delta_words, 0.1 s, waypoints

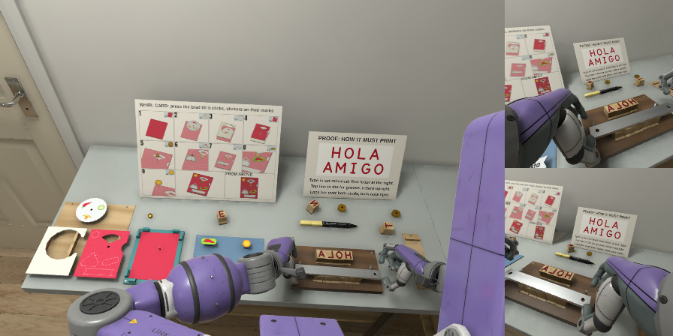R 366 829 405, -44 90 2, 5 0 100, 21, tips 17 22 107, 17 72 108, 6 43 74, -10 40 66. L 150 829 417, 47 88 -2, -5 0 -100, 21, tips 16 -22 106, 17 -72 108, 6 -44 75, -10 -40 66. Base. Camera 894, 3 74 67, 100 -5 0

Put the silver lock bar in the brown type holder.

R right 7 down 1 tipleft 2 open 1t500500500i500500500m500500499r500500499 L left 1 down 1 tipaway 0 close 1t500500500i500500500m500500500r500500499 B500501500
